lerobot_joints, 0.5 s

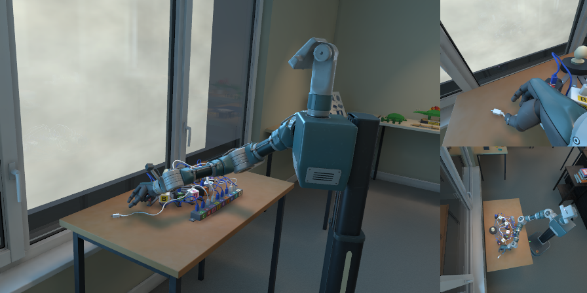R joints 47 30 -63 76 -1 -64 138, 725 -167 59, 64 29 -71, 41 -91 0, 17, tips 14 24 124, 15 69 125, 6 43 74, -10 41 66, -22 39 59. Torso joints 733. Base. Camera 281 1247 714, 6 -96 -26, -99 -8 7
{"j1.pos": 47.2, "j2.pos": 29.9, "j3.pos": -62.8, "j4.pos": 76.5, "j5.pos": -0.6, "j6.pos": -63.7, "j7.pos": 137.6, "grip.pos": 18, "thumb_x.pos": 14.5, "thumb_y.pos": 24.3, "thumb_z.pos": 124.3, "index_x.pos": 15.2, "index_y.pos": 69.2, "index_z.pos": 125.4, "middle_x.pos": 6.4, "middle_y.pos": 43.4, "middle_z.pos": 73.8, "ring_x.pos": -9.6, "ring_y.pos": 40.5, "ring_z.pos": 65.9, "little_x.pos": -21.6, "little_y.pos": 39.5, "little_z.pos": 59.2, "t1.pos": 733.0, "forward.pos": 0.0, "left.pos": 0.0, "turn_left.pos": 0.0}

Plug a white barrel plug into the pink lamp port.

{"j1.pos": 48.9, "j2.pos": 23.5, "j3.pos": -63.6, "j4.pos": 65.2, "j5.pos": -3.9, "j6.pos": -59.3, "j7.pos": 137.7, "grip.pos": 17, "thumb_x.pos": 14.6, "thumb_y.pos": 24.3, "thumb_z.pos": 124.3, "index_x.pos": 15.4, "index_y.pos": 69.5, "index_z.pos": 125.3, "middle_x.pos": 6.4, "middle_y.pos": 43.5, "middle_z.pos": 74.0, "ring_x.pos": -9.7, "ring_y.pos": 40.5, "ring_z.pos": 66.0, "little_x.pos": -21.5, "little_y.pos": 39.5, "little_z.pos": 59.2, "t1.pos": 732.9, "forward.pos": -0.1, "left.pos": -0.1, "turn_left.pos": 0.0}
